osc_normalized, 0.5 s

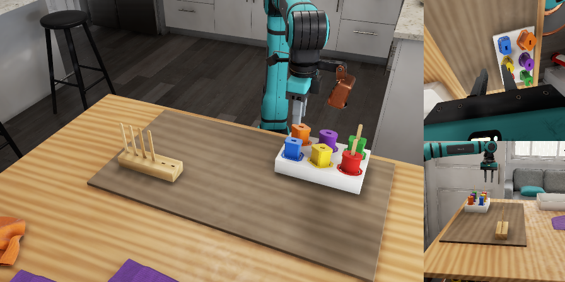R 487 310 1098, -1 1 -100, -98 -22 1, 30. Camera 1287 686 1652, -62 -52 -59, -62 78 -4

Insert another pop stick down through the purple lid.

[0.367, -0.643, 0.012, 0.000, 0.000, 0.000, 0.45]
